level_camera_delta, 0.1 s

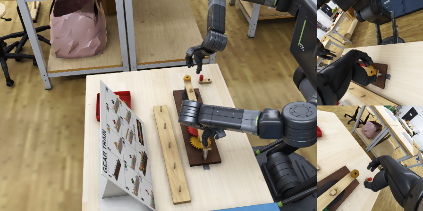R 140 946 1202, 0 100 0, -47 -1 88, 39, tips 14 20 124, 24 73 125, 6 74 125, -10 40 64, -22 40 57. L 166 943 793, -1 100 -1, -69 -1 -72, 38, tips 16 -21 124, 24 -73 125, 6 -73 125, -10 -41 63, -22 -40 56. Base. Camera 1084, -1 70 72, 100 2 0

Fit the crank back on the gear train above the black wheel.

R543502537500526500499t499499500i500501500m500500500r500500501l500500502 L515499477500444500501t500500500i500500500m499500500r500501503l501500502 B500500500
